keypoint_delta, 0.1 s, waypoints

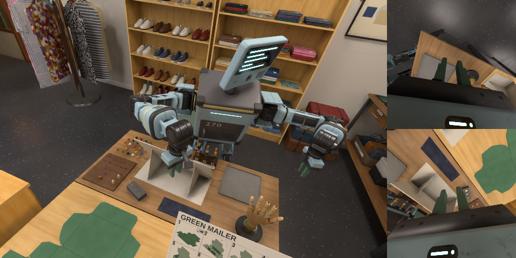R -14 595 495, -3 100 3, -74 0 -67, 23. L 603 673 606, -1 100 -1, -12 -1 -99, 23. Base. Camera 1703, 6 60 80, 100 -10 0

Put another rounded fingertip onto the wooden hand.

R500500501 L500500500500500500500500500 B499483478
